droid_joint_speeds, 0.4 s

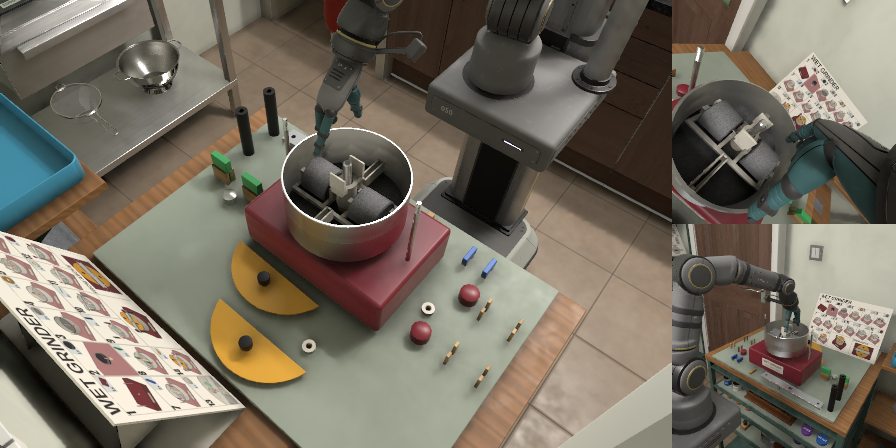R joints -11 9 -22 100 13 40 -18, 527 -51 247, -7 -2 -100, 100 0 -7, 60, tips 12 -10 103, 13 89 104, 5 36 62. Torso joints 534. Base. Camera 987 334 828, -45 -38 -81, -65 76 0

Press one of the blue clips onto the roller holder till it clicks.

[0.00, 0.03, 0.00, -0.03, 0.01, 0.01, 0.00, 0.25, 0.000, 0.000, 0.000, 0.000, 0.000, 0.000, 0.000, 0.000, 0.000, 0.000, -0.131, -0.006, 0.000]
